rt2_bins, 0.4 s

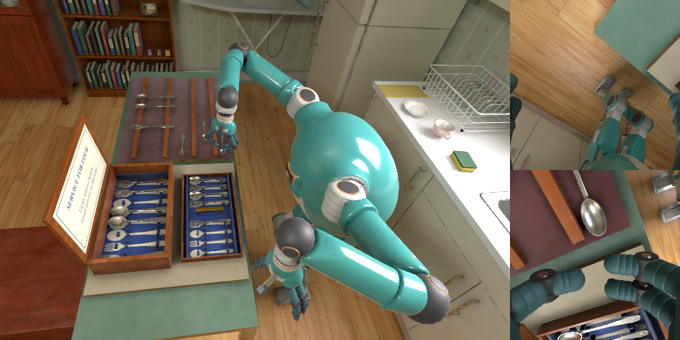R 407 -163 77, 7 -2 -100, -92 38 -7, 14, tips 0 -17 129, 12 15 131, -12 15 131. L 319 440 186, -1 0 -100, 57 -82 0, 126, tips 0 75 145, 12 -74 147, -12 -74 147. Base. Camera 485 718 914, -17 -66 -73, -98 14 10

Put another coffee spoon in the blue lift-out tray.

0 118 60 127 133 140 184 226 128 128 128 128 128 128 128 128 128 128 128 128 128 128 128 0 128 128 128 128 128 128 128 128 128 128 128 128
